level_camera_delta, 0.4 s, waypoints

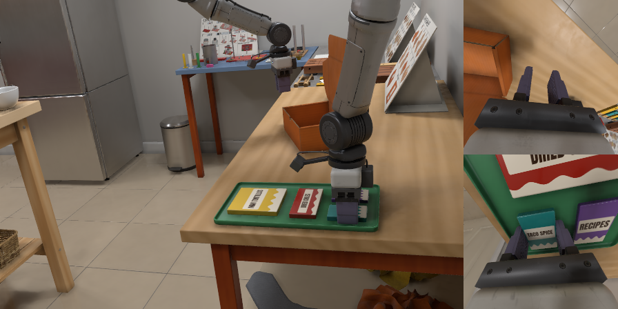R 179 453 821, 0 100 0, 29 0 96, 49. L 129 348 1512, 1 100 0, -10 0 100, 30. Base. Camera 469, -4 35 94, 99 12 0

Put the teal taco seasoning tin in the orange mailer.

R500486500500500500490 L500500500 B500500500
